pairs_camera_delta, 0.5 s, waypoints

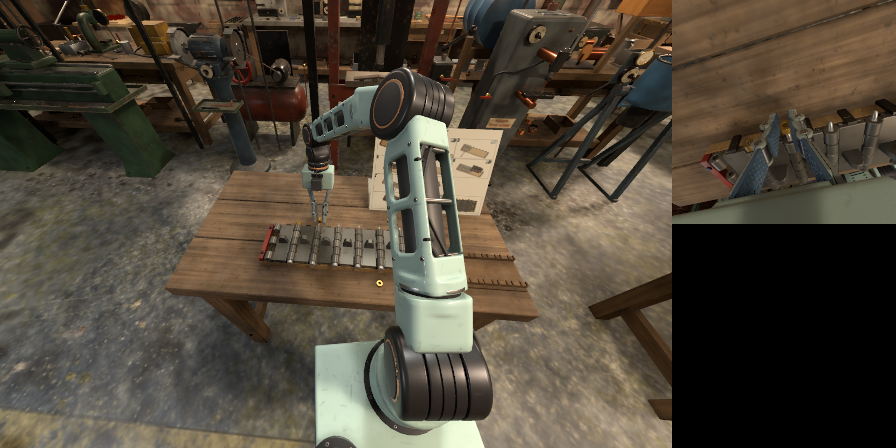R -57 -27 797, -2 80 59, 100 6 -5, 16. Base. Camera 641, 0 -64 -77

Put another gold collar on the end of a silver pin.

position x=-1 y=+5 z=-4 rotation rx=-0.1 ry=+0.0 rz=+0.0 grip=-16 | base forward=+0 left=+0 turn_left=+0.0
